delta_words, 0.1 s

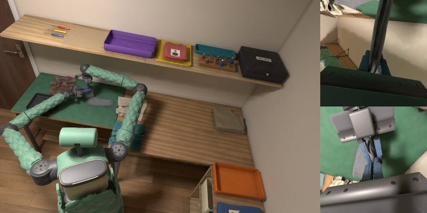R -465 1380 1433, 0 100 0, -57 0 82, 4. L -458 1410 1439, 82 9 56, -57 0 82, 20. Base. Camera 1547, 11 73 68, 99 -15 0

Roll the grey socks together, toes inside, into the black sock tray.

R tipaway 0 close 3 L left 1 tipaway 0 close 8 B500500500
